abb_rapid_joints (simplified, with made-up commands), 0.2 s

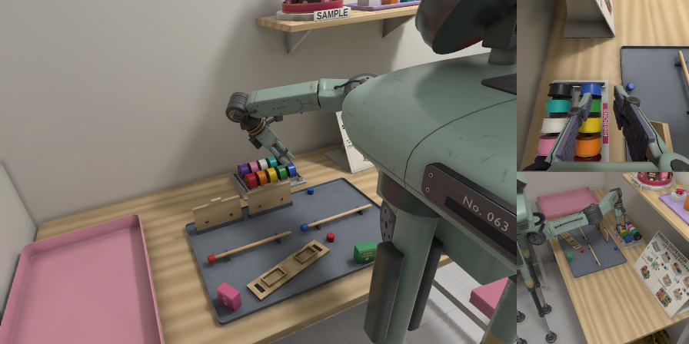R joints 21 112 -105 81 -88 106 138, 800 40 127, 5 -57 -82, -100 -8 0, 35. Torso joints 618. Base. Camera -148 392 668, 83 -23 -51, -30 -95 -7
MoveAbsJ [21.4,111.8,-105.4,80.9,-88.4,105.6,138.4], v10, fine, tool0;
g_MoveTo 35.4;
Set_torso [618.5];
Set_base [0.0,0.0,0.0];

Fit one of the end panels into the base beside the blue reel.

MoveAbsJ [27.6,112.6,-98.3,88.1,-82.3,102.8,142.0], v200, fine, tool0;
g_MoveTo 29.8;
Set_base [-0.1,-0.2,0.0];
